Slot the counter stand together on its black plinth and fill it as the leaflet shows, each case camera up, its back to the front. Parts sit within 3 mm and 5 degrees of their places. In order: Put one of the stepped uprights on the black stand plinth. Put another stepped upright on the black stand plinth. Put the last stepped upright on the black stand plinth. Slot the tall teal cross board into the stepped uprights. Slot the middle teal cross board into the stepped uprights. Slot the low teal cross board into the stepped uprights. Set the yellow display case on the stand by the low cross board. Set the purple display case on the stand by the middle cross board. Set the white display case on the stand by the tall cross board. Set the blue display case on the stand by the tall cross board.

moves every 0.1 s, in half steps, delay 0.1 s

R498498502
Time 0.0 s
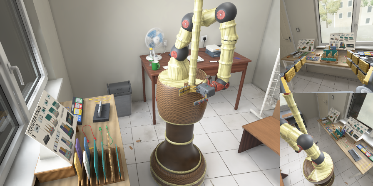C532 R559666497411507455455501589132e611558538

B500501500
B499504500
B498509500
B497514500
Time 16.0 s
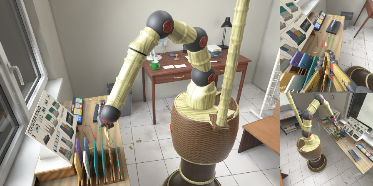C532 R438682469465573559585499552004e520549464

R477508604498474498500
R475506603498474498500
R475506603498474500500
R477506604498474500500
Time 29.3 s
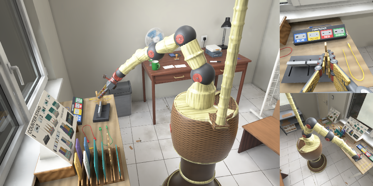C532 R403716600429570494491500600004e520610547

R499496496502500490500
R496496497502500490500
R498496498501502494500
R502496498501502496500
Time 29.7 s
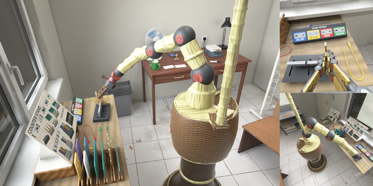C532 R402716600433574494491499600004e517607548

hold
hold
hold
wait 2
R502498498500498502500
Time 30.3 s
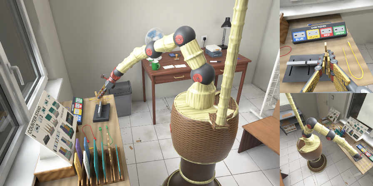C532 R402716600434575495491499600004e517607548

hold
R502500498
R502500498
R502502498
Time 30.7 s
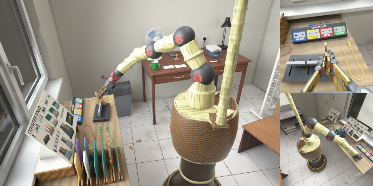C532 R402717600433574494490499600004e517608548

R502502498
hold
R500498498
R499496496
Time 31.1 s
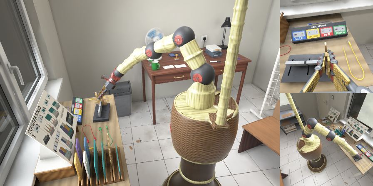C532 R402718600433574494490500600004e517609548

R501498496502500502500
R505498497501500504500
R506500499499500506500
R508500499499500508500
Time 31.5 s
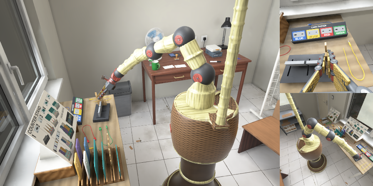C532 R403718600432573494491499600004e518610548

R508502499499500508500
R509504498499500506500
R505504497
R503506496
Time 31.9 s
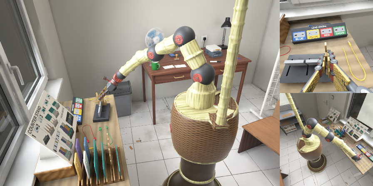C532 R404720600429570494491499600004e520613548

hold
hold
R500496498500500500500
hold
hold
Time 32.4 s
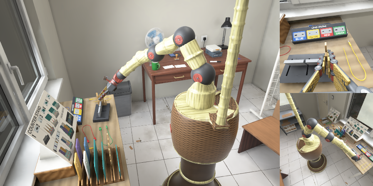C532 R403720600429570493490500600004e519613548

hold
hold
R502494498
hold
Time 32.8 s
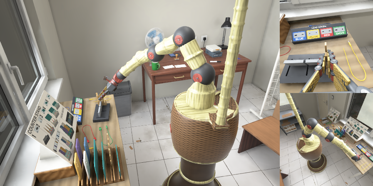C532 R403720600429570493490500600004e520613548

hold
R502496498500500500511
hold
hold
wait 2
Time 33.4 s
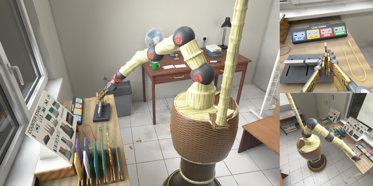C532 R403720600429570493490500600012e520613548

hold
hold
hold
hold
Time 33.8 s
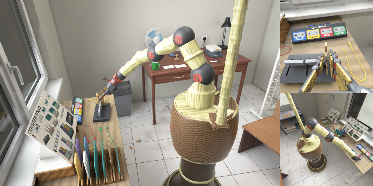C532 R403720600429570493490500600017e520613548

hold
R523480498
R543462500502500500500
R555442502
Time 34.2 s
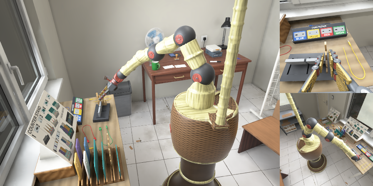C532 R407717600429570494491499600017e523609547

R553432498500502500500
R538426479498506498500
R521428451499512494500
R516446424499518492500
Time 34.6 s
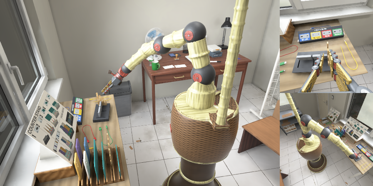C532 R416702596429571497496499600017e530595540

R520466404498522489500
R523484396498526489500
R523488398498526489500
R523496396498526489500
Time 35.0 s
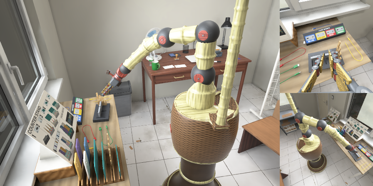C532 R420698575435575509514500599017e535581525

R521496398498526489500
R523498396498526491500
R523496396499526494500
R523498396501526494500
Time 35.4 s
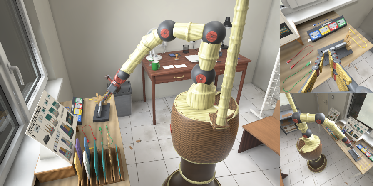C532 R424698554442579521533500594017e533569514

R523498396501526496500e479464447
R523498396500526498500
R525498399502526500500
R522496400504526501500
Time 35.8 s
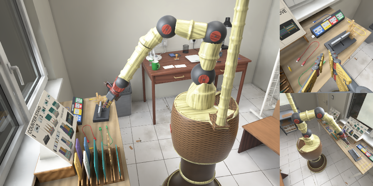C532 R428698532447579532551498586017e532564502

R523498398502526500500
R521498398502526502500
R520498400504526503500
R520498400504524503500
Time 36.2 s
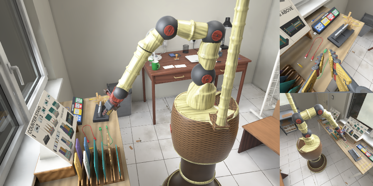C532 R433698510453577544566497575017e529563489

R520498400502524502500
R522498400502526502500
R520496402504526503500
R520498400504526503500
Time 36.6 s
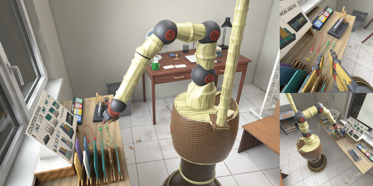C532 R437698488461575554579498561017e526565475

R520498400502526502500
R520498400502526502500
R520498400502526502500
R520502400504526503500
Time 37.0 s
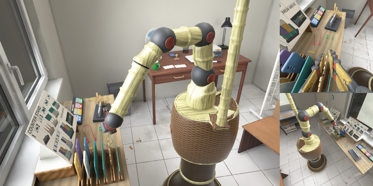C532 R441698466471573562589498545017e522570461

R520506400504526503500
R520514404502526502500
R519522410501524504500
R515530432502518502500
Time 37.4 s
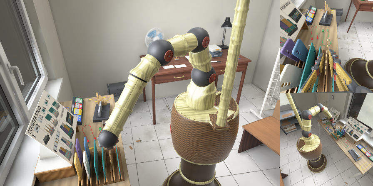C532 R445701445481571568596499527017e518580446

R510534457500512502500
R504528480
R503516494
R502506500
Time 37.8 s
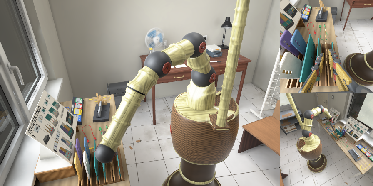C532 R447708439485570570598500522017e516587441

hold
R502496502500500500500
hold
R501500504
R497512516
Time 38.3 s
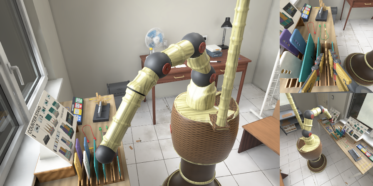C532 R447708439485570569598500522017e515587441

R495528528
R493538537500502500500
R495540540
R495534536
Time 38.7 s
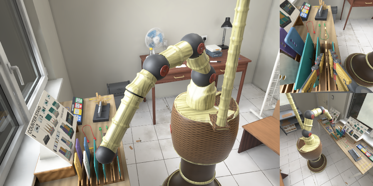C532 R445715444486570570598499521017e512592443

R497528528498500502500
R498518520
R500510512
R501502506
